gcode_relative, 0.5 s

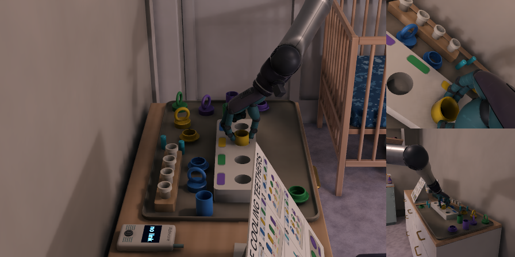R 562 20 69, 0 0 -100, 100 0 0, 33, tips 15 22 124, 24 70 125, 6 70 125, -10 42 56, -22 42 51. Base. Camera 665 1368 839, 2 -87 -48, -100 0 -4

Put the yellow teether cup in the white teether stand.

G91 G1 X0.0 Y0.4 Z-0.2 A0.0 B0.0 C0.0 S19.5
M100 (thumb) -1.7 -17.1 3.2
M100 (index) 1.3 8.2 2.1
M100 (middle) 0.1 5.5 2.0
